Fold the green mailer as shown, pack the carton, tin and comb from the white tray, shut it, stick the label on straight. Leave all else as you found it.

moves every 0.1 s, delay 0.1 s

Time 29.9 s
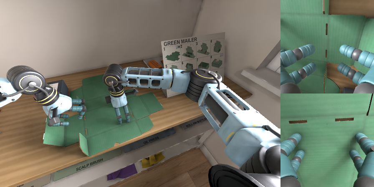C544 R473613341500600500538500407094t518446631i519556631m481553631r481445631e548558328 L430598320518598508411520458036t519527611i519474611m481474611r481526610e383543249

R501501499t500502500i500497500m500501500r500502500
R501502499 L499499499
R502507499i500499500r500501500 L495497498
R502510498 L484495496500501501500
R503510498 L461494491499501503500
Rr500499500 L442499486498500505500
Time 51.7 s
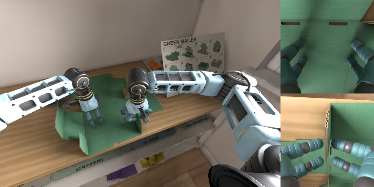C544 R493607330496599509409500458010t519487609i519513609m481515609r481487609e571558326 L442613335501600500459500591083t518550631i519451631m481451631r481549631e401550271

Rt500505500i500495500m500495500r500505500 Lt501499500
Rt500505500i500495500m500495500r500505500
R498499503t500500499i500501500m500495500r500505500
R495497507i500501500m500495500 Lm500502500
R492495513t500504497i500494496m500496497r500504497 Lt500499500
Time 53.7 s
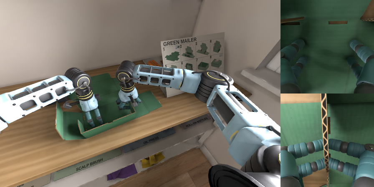C544 R482613349498600504409500458000t519495607i519507608m481505607r481496607e557560328 L442613335500600500458500591081t518548631i519451631m481452631r481549631e401550271

L500504497m500497501
L503481496500499500500
L507454493t500501499
L517434485500498500500i500502500m500501500
L527435474499498499500t500493500i500513500m500513500r500490500
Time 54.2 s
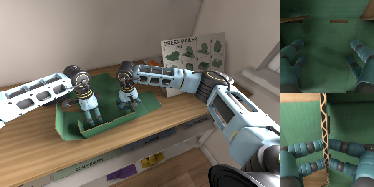C544 R482613349498600504409500458000t519495607i519507608m481505607r481496607e557560327 L443608334501600499457501590083t518549631i519450631m481450632r481546632e401547270

Rt500513490 L534463465498498499500t500499500i500501500m500501499r500503499
L534491463t500501500
L525506472498499500500t500503500m500495499
hold
hold
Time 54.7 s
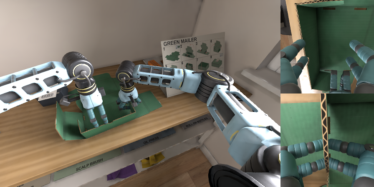C544 R482613349498600504409500458000t519495607i519507608m481505607r481496607e557560327 L455594323501600499455502589080t518548631i519452631m481452631r481547631e400541269

hold
hold
hold
L500515499
L500530499
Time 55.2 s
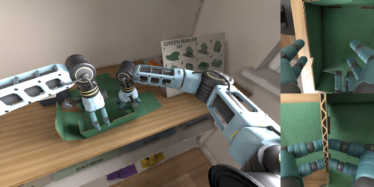C544 R482613349498600504409500458000t519495607i519507608m481505607r481496607e557560327 L456595321501600498455503589081t518549631i519451631m481452631r481548631e400541270

L500538500
L500536500
L499530502
Rt500512491i500480479 L498526503
L497522504
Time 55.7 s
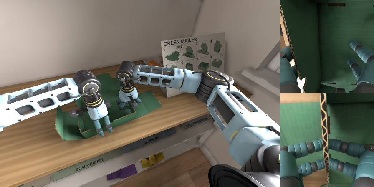C544 R482613349498600504409500458000t519495607i519507608m481505607r481496607e557560327 L456609322501600497455503589081t518549631i519451631m481452631r481548631e401547270

L498520503
L498516502i500501500
Lm500501501
hold
Li500501500m500502501r500500501
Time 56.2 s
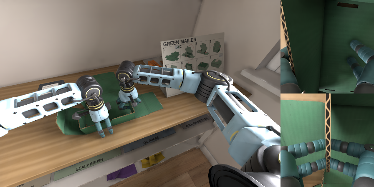C544 R482613350498600505409500458000t519495608i519506608m481505607r481496607e557560328 L456613323500600499455501589082t519549631i519451631m481450631r481549631e401550272

hold
Lm500503501r500501501
Rt500507496i500488490m500490492r500510492
R499503500t500500499i500501500m500501500r500501500 Lt500501501m500503501
R499503501t500498500i500502500m500502500r500498500
Rt500496500i500504500m500504500r500496500 Lm500503500
